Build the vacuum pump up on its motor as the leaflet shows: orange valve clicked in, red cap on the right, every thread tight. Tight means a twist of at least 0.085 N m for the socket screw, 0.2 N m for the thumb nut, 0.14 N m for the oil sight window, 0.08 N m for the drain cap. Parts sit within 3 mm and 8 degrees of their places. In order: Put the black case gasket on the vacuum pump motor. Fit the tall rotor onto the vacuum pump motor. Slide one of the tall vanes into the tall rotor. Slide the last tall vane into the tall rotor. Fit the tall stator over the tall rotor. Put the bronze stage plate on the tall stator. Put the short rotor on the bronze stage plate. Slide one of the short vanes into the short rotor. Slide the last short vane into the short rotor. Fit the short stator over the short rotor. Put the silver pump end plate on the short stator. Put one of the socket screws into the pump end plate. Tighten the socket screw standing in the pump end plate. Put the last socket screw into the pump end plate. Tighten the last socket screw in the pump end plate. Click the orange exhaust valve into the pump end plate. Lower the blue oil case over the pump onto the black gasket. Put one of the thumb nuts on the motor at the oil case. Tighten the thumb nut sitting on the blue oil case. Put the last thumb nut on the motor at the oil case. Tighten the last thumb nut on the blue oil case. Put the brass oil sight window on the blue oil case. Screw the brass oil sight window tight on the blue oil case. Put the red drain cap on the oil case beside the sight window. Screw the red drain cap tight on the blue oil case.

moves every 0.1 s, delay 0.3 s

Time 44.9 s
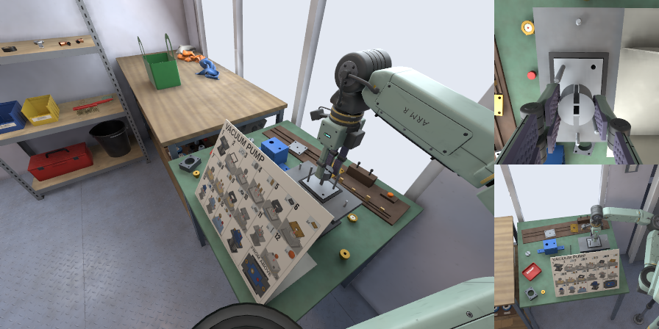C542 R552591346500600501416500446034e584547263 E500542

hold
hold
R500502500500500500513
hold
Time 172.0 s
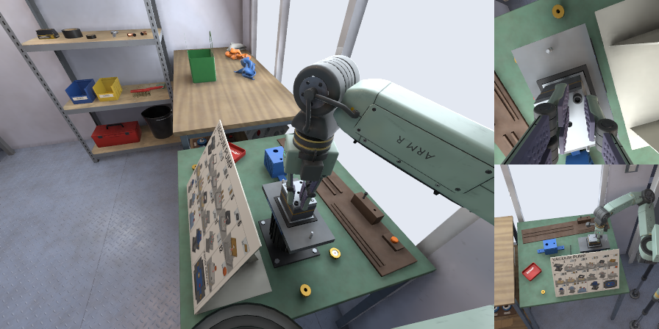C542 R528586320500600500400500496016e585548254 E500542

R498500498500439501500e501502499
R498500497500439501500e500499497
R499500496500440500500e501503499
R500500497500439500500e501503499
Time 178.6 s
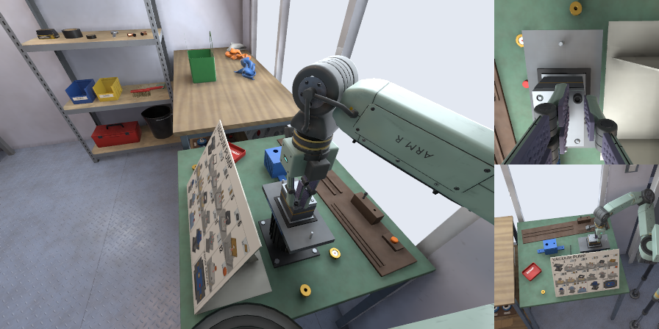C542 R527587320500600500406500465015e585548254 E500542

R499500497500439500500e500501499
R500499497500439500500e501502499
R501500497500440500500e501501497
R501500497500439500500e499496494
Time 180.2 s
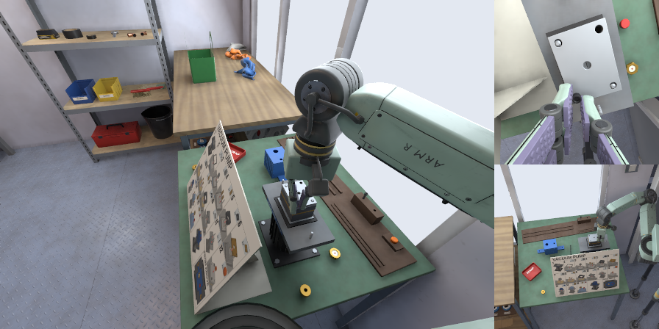C542 R528586317500600500600500495008e586548251 E500542

R498500501500546500500
R498500501499558500500e491477491
R498500502499558500500e497492500
R498500502500558500500e500501504
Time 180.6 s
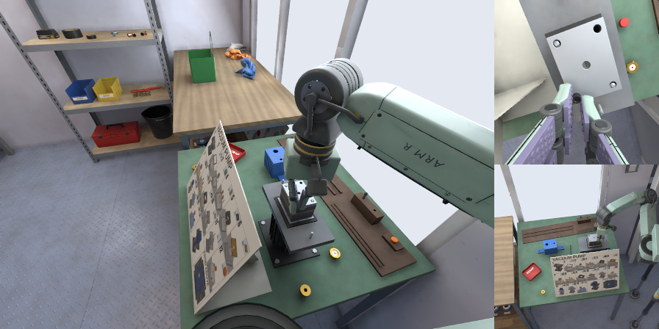C542 R527586317500600500599500484007e585546250 E500542

R499500503500557499500e500499503
R499500503500557500500e498497502
R500500503500558500500e500500503
R501500503500558500500e502505505
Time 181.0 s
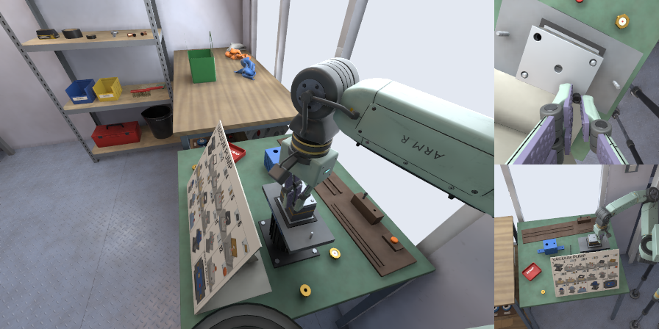C542 R526586318500600500555500417007e583541249 E500542

R501500503500557500500e502506505
R502500503500557499500e500501502
R502500503500557499500e500498499
R503500502500558499500e499496498
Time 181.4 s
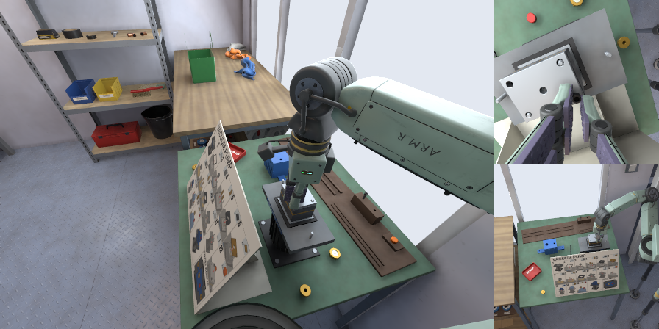C542 R526587319500600500476499403007e583541250 E500542

R503500502500558500500e499496496
R503500501500557499500e500498496
R504500501500558499500e500500498
R504501500500557499500e501503499
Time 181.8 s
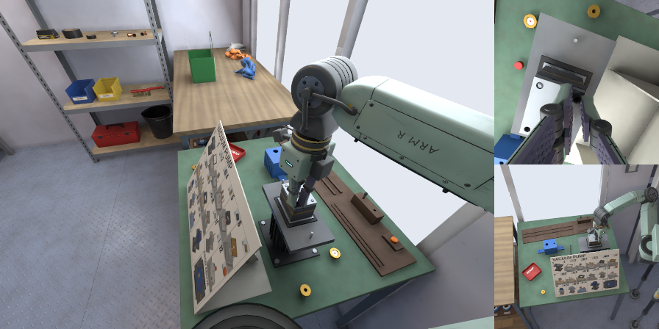C542 R527587320500600499412499452007e583541251 E500542

R503501499500556500500e501502497
R503501499500557500500e500500496
R503501498500557499500e501501497
R502501498500558499500e502503498
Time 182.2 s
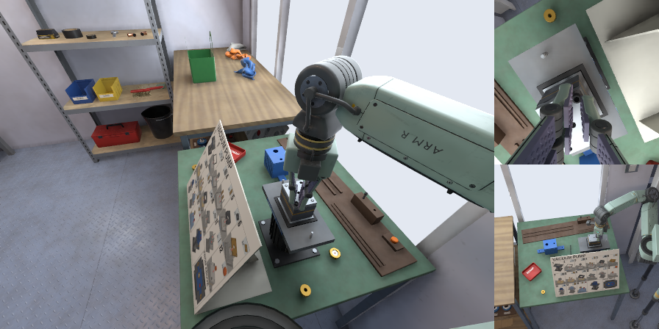C542 R528586320499600500405500532007e583541249 E500542

R502501497500559500500e498496494
R501501497500559500500e498496495
R501501497499554500500e499498497
R500501499499534500500
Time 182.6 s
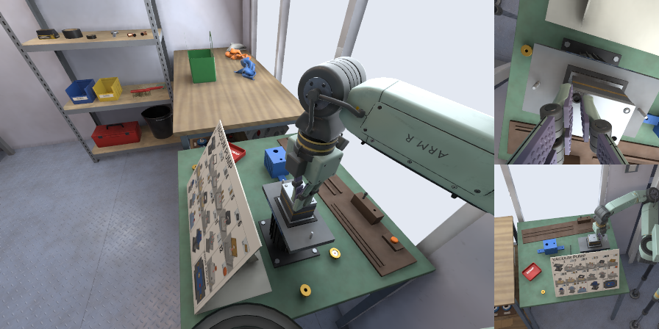C542 R529587319500600500458500591007e583542248 E500542

R500501500500515500500
R500501500
hold
R500501500500500500510
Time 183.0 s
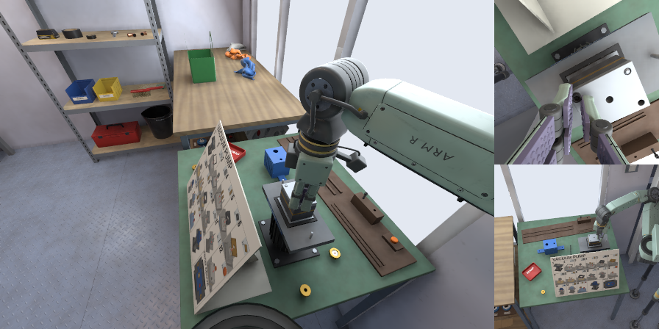C542 R529587318499600500527500596008e583540246 E500542

R500501500500500500507
hold
hold
hold
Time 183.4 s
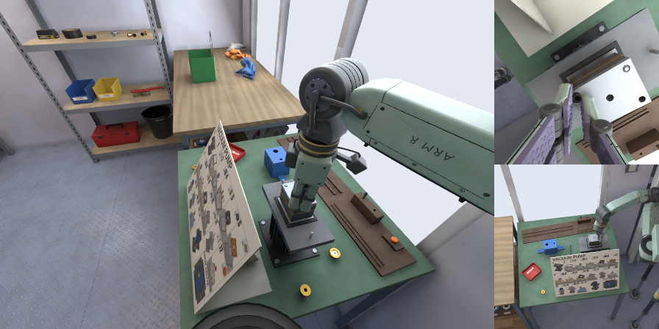C542 R529587318500600500529500596009e582540246 E500542

hold
R501489501500499500500e500501504
R502480502500497500510e502505508
R507483504500491500500e504510510
R514492508500483500500
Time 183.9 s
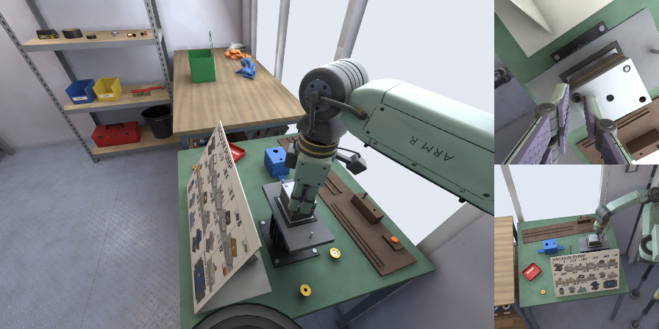C542 R529587318500600500529500596015e582540246 E500542

R522498512500475500500
R526500515500468500500e503509504
R529502516500463499500e501503501
R530503516500461499500e500501500
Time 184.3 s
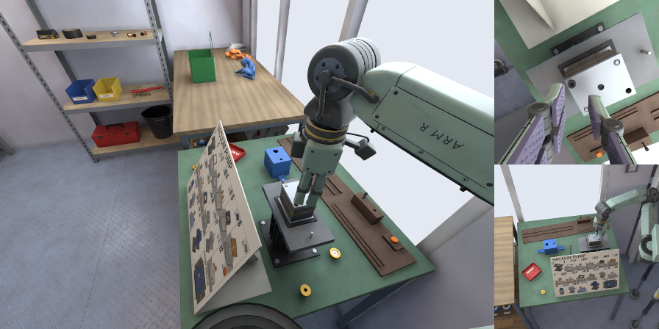C542 R532581320500600501517499599025e584544249 E500542

R528506516500460499500e500499499
R526509515500460500500e501503501
R523510513501460500500e501503500
R522512512501460500500e502506501
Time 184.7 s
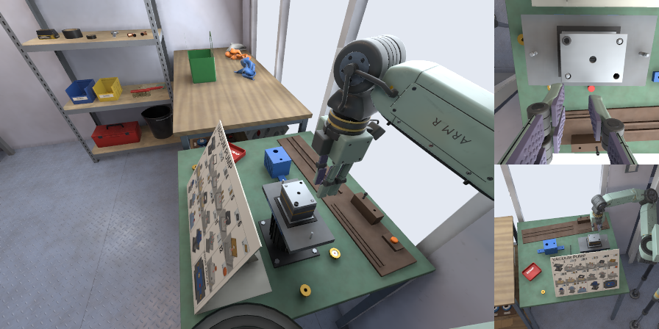C542 R544581326499600500467500594025e585547250 E500542

R522512512501460499500e500500500
R521513512501461499500e501504503
R522513512501461499500e501505504
R522513513500460500500e501504504
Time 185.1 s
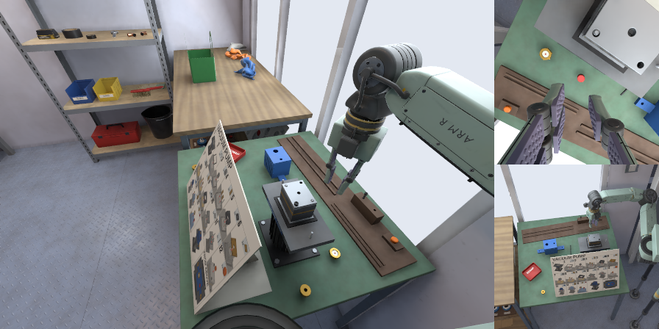C542 R554585332499600500421499561025e586548250 E500542

R522512512500460500500e502508506
R522512512500459500500e503511507
R521513512501460500500e501505505
R522513513501460499500e500503506
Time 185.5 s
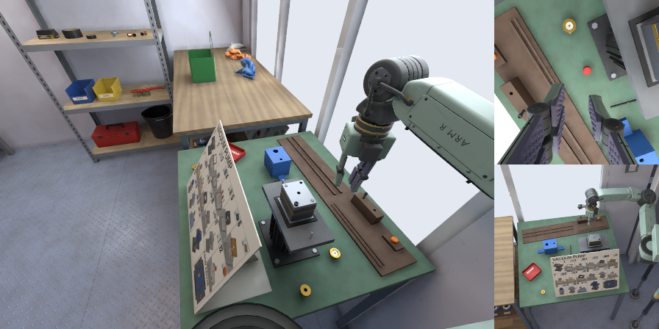C542 R563591337499600500400499509025e586550252 E500542

R522512512501460499500e501508509
R522512512500460500500e502511509
R522513512500460500500e500503507
R521513512501460500500e499501508
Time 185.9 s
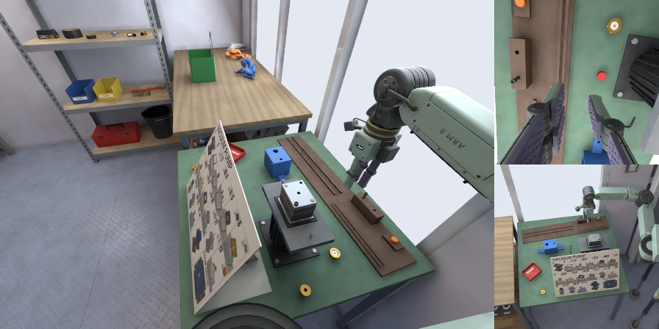C542 R572596342500600500411499454025e587553255 E500542

R522512512501459500500
R522512513501460499500
R522513512500461499500
R520513512500462499500
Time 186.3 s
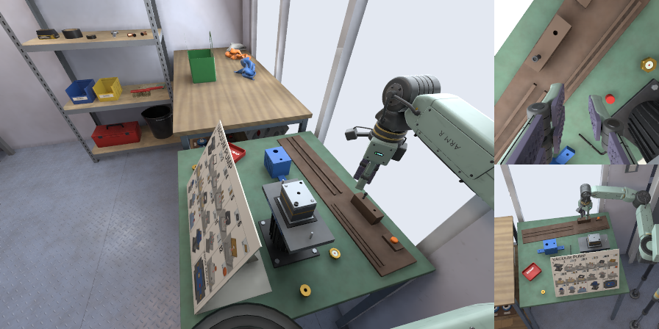C542 R581601347499600499451499413025e587555258 E500542

R518513511500466500500
R514513508501473500500
R509517505501483500500
R504521502500492499500
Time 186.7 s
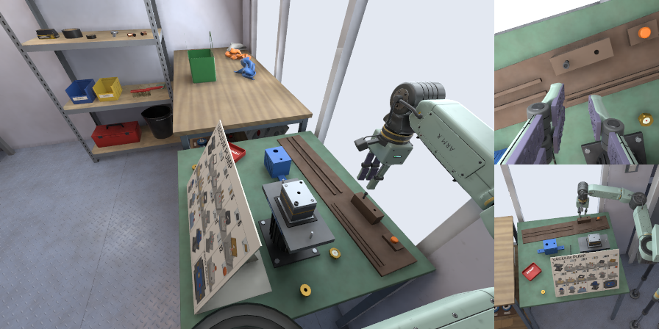C542 R590606352500600499505499400025e587560264 E500542

R501515500500498499500
R500506500
hold
hold
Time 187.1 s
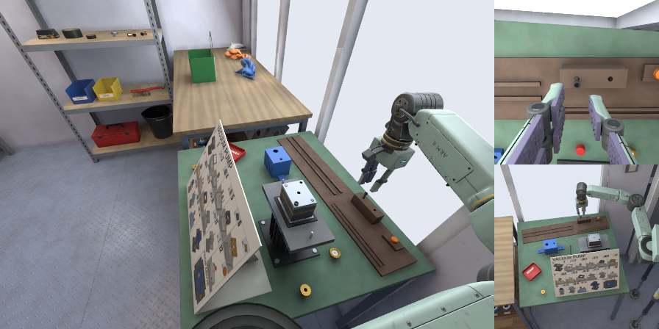C542 R595613355500600499532500405025e587564266 E500542

R500508500
R500516500
R501520500
R500516500
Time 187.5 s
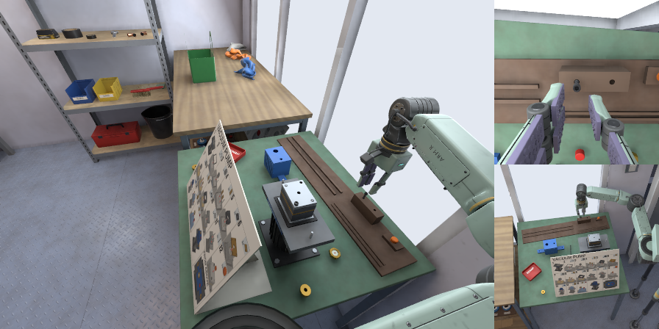C542 R595615355500600500532500405025e587565265 E500542

R500509500
hold
hold
R500500500500500500474
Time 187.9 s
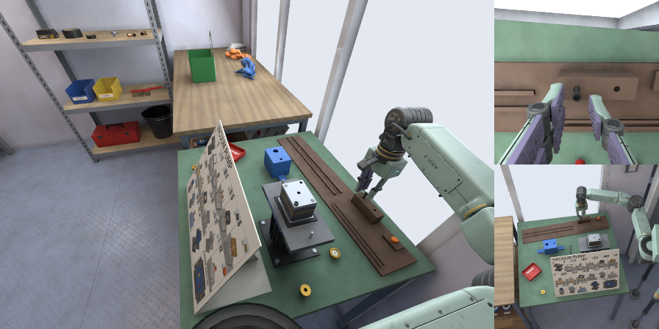C542 R595622355500600500532500405025e588568265 E500542

hold
hold
hold
hold
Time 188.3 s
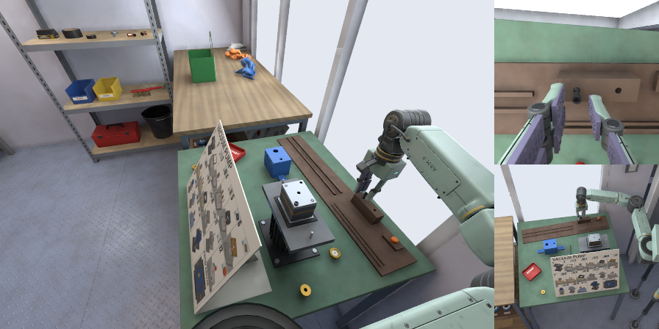C542 R595622355500600500532500405022e588569265 E500542

hold
hold
hold
hold
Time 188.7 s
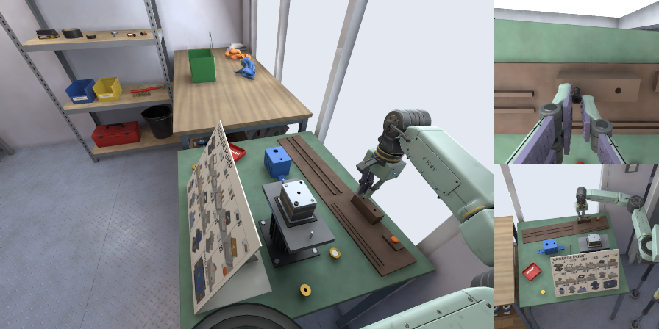C542 R595622355500600500532500405008e588569265 E500542

hold
R500486500
R499471500500499500500
R495462498500497500500
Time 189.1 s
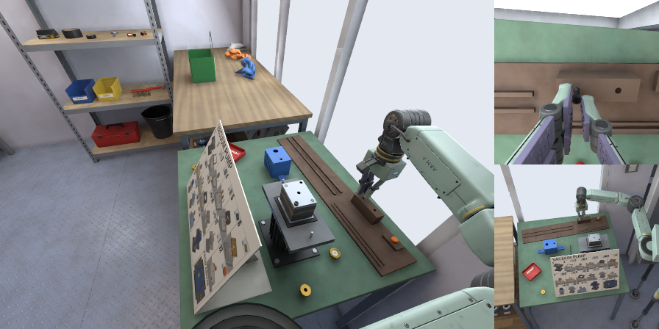C542 R595622355500600500532500405008e588569265 E500542

R490462496500493500500
R480466493500486500500
R471469490500479500500e498480492
R463471487499473500500e496473489
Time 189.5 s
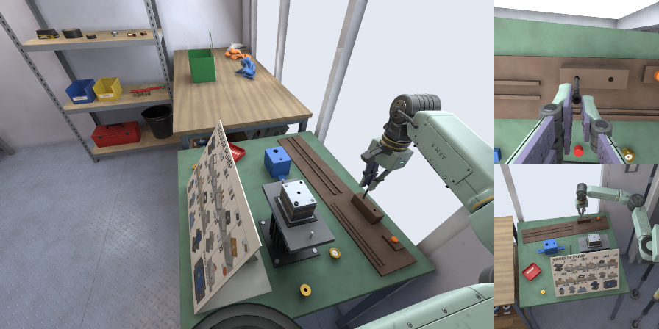C542 R594611354500600500535500406008e587564265 E500542

R459470485499471501500
R456469485499469501500
R456468485499469501500
R457469485499470501500
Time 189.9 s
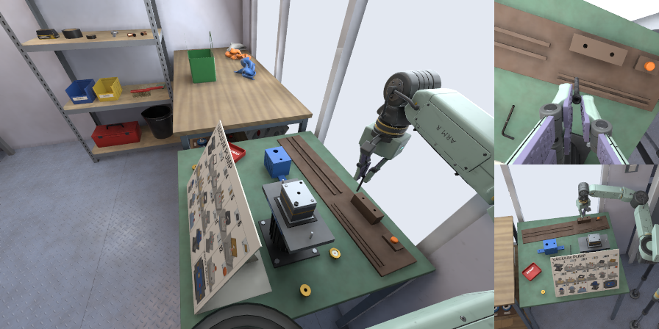C542 R581598350501600500563499422008e586555262 E500542

R457469485499469501500
R457469485500469501500
R457469485500469501500
R457469485499469501500
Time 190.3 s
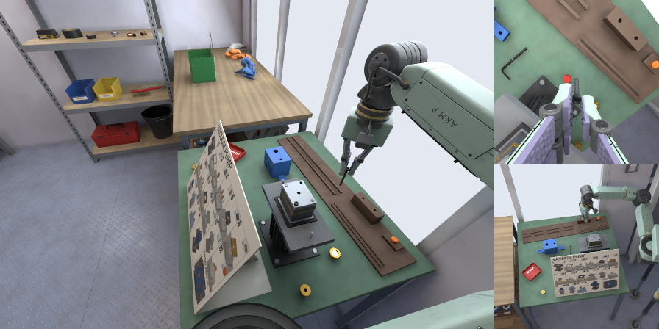C542 R563585343501600500590499456008e585549259 E500542

R459471486499471500500
R464475488499475500500e493489512
R472481491499481501500e494491510
R482490494499487501500
